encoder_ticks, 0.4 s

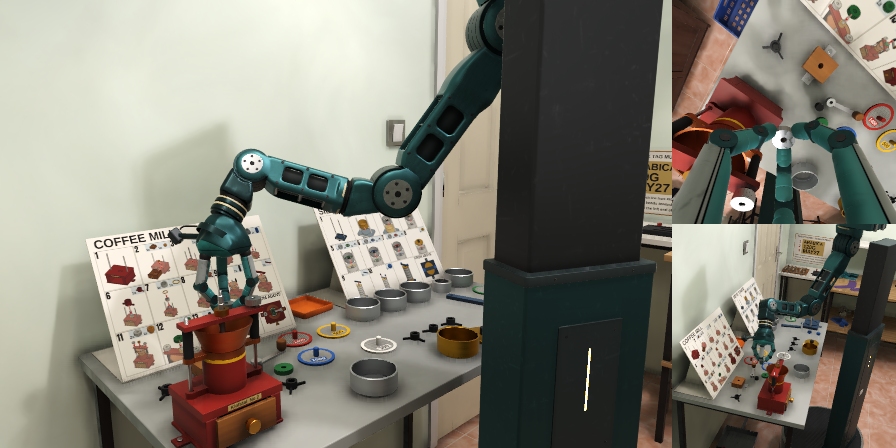R joints -76 28 79 28 -78 135, 155 498 177, 0 0 -100, 52 -85 0, 21, tips 0 -19 152, 16 9 152, -16 9 152. Torso joints 795. Base. Camera -766 576 481, 94 -29 -18, -30 -95 -2
1189,2366,2946,2371,1158,3588,21,0,-19,152,16,9,152,-16,9,152,795,0,0,2048

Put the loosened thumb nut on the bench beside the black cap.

1258,2338,2779,2425,1299,3437,6,0,-9,147,5,2,146,-4,0,146,795,0,0,2048
